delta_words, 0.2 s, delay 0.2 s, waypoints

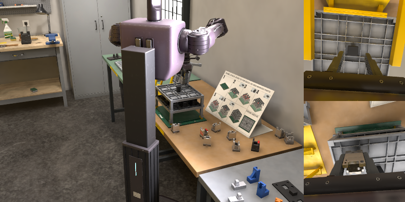R 207 693 1894, 0 100 -1, 33 -1 -95, 41. L 143 721 2190, 82 49 30, -34 0 94, 50. Base. Camera 906, -1 41 91, 100 2 0

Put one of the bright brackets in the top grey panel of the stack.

R left 8 down 8 away 7 tipaway 0 close 18 L right 1 up 1 tipaway 0 B500501500
